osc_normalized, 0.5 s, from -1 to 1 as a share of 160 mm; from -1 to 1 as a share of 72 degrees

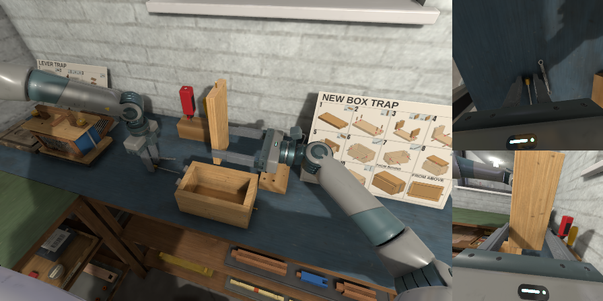R 580 4 200, 0 100 0, 100 0 -1, 94. L 578 284 15, 0 0 -100, 100 -1 0, 30. Base. Camera 131 -166 636, 67 24 -70, 30 -95 -4

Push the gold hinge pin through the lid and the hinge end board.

[0.000, 0.000, 0.000, 0.000, 0.000, 0.000, -0.32, -0.002, -0.002, 0.000, 0.000, 0.001, -0.007, 1.00, 0.000, 0.000, 0.000]
